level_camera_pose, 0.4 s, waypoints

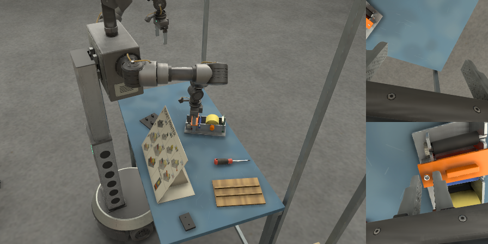R 72 1178 1405, 0 100 0, 12 0 99, 18. L -124 792 1700, 0 100 0, -43 0 91, 110. Base. Camera 2124, 0 64 76, 100 0 0
R518794601500600500512500599018 L469698675500600500457500591110 B500500500

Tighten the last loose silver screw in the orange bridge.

R518796601500600500512500599018
